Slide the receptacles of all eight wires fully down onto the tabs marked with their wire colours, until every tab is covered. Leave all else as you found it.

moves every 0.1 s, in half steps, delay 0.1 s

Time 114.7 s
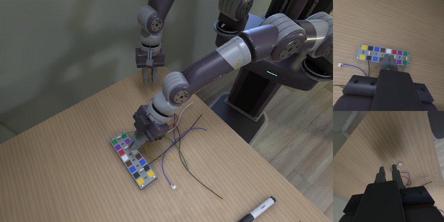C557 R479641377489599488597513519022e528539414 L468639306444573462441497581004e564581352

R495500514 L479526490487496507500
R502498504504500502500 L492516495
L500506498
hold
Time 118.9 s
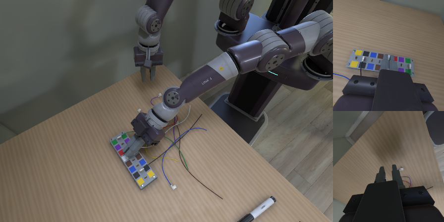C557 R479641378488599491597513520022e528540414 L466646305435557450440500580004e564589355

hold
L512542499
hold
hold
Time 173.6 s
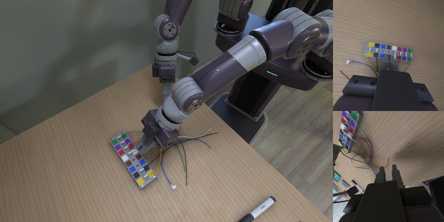C557 R496638355496594466480533592022e535538411 L474637302445577467443494582004e567576349

R474510548537428531500 L461528483480492504500
R476510540534438521500 L481524490
R483508533527452514500 L494514495
R488504523521464510500 L500506498
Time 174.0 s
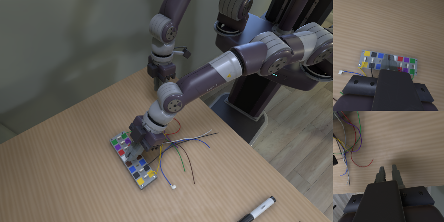C557 R491641363491599485437506578022e534539409 L469643300445573459440500580004e563588350

R493500513514478505500
hold
R502498502502498500500
hold
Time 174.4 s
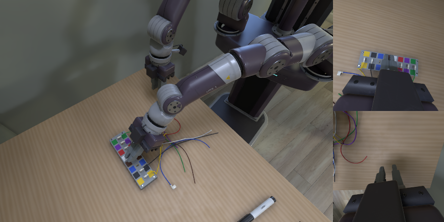C557 R489641365491599490430500571022e533540409 L468643300445573459440500580004e563588350

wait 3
R504498500 L504496500
R504498498
hold
L504498500
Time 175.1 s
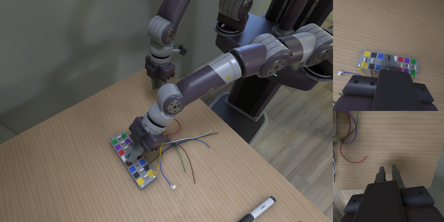C557 R490641365491599490430500571022e533540408 L469643300445573459440500580004e563588350

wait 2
L504500502
L504504502
L504506502
L504508500
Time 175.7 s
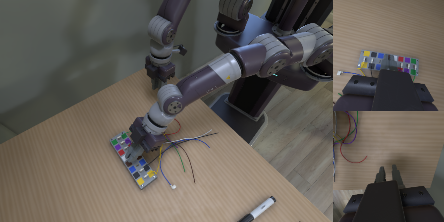C557 R490641365491599490430500571022e533540408 L469644300445573459440500580004e563588350

L502504498
L500504498
L502506498
L504510500500500498500
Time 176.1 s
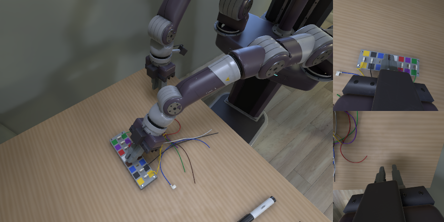C557 R490641365491599490430500571022e533540408 L468645300445573459440500580004e563590349

L504514500
L506518501
L506518501502500498500
hold
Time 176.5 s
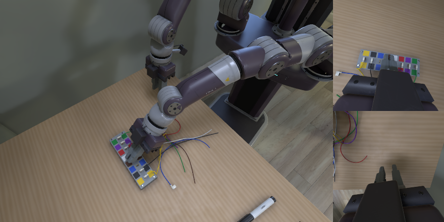C557 R490641365491599490430500571022e533540408 L468645300445573459440500580004e563590349

hold
L506518501
L506520501
L508526501
L508534501503500494500
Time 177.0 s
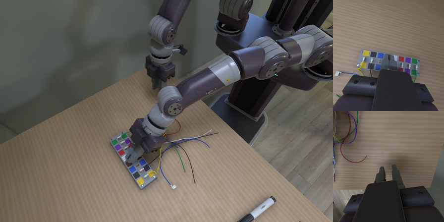C557 R490641365491599490430500571022e533540408 L469645300445572459440500580004e563590349

L510540501
L510546501505500492500
L510546501
hold
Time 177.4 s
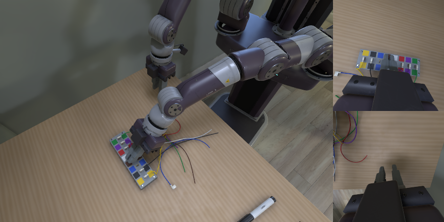C557 R490641365490599490430500571022e533540408 L468646300445573459440500580004e563593349

L512544501503498492500
L512538501
hold
hold
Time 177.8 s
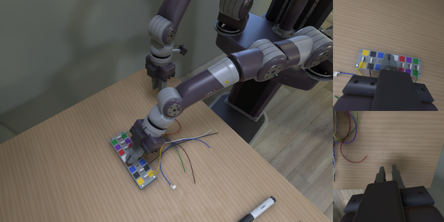C557 R490641365490599490430500571022e533540408 L468647300445573459440500580004e563593349

L508514501502500496500
L504492500500500500500
L504488502
R504496502 L504486502498500502500
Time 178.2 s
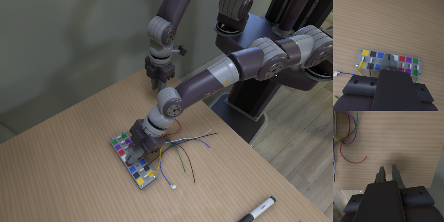C557 R489641365491599491430500571022e533540408 L468647300446573459440500580004e563590349

hold
hold
L506496503500500500500
hold
hold
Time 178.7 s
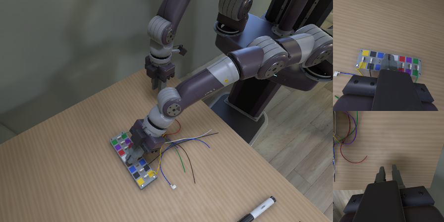C557 R490641365491599490430500571022e533540409 L468647300445573458440500580004e563590350

hold
L504496500
hold
hold
hold
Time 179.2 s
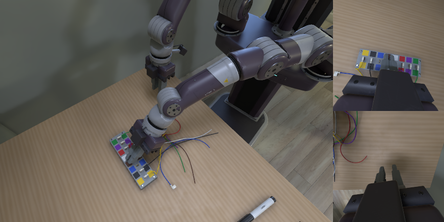C557 R490641365491599490430500571022e533540409 L468647300445573459440500580004e563591350

L504496502500500502510
L504496502500500502507
hold
R503490486490500499500 L504502500
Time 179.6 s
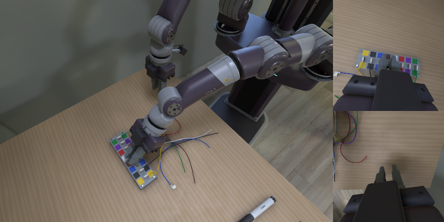C557 R490641365491599490430500571022e533540409 L468646300445572459440500580011e563590350

R507478466476498498497
R510466451464498497500 L506488501
R511458439454496494500 L506472503498500502500
R512450429447492489500 L520464500500502500500
